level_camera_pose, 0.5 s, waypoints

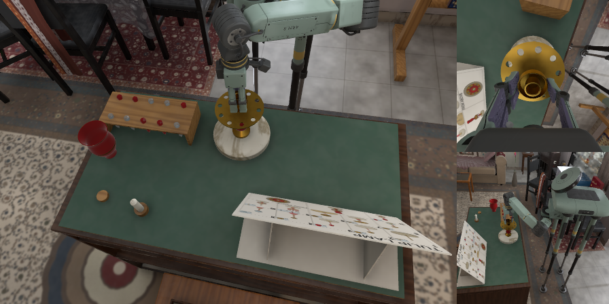R -34 705 553, 0 100 1, 3 -1 100, 51. Base. Camera 920, -8 88 48, 100 9 0
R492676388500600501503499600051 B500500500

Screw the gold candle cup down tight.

R491676388500600501585500553048
